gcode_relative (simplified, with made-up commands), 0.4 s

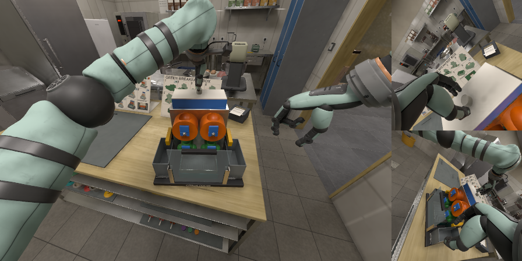R 365 -181 369, 0 0 -100, 71 70 0, 19, tips 13 17 104, 13 62 105, 5 37 62. L 632 7 376, -2 5 -100, -100 -2 2, 34, tips 13 -16 105, 20 -62 105, 5 -63 105. Base. Camera 158 1 548, 78 3 -63, 3 -100 -1

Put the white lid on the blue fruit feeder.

T1 G91 G1 X-0.2 Y0.7 Z0.1 A0.0 B0.0 C0.0 S19.2
T2 G91 G1 X-63.1 Y53.5 Z9.2 A-0.8 B-0.2 C-14.2 S34.4
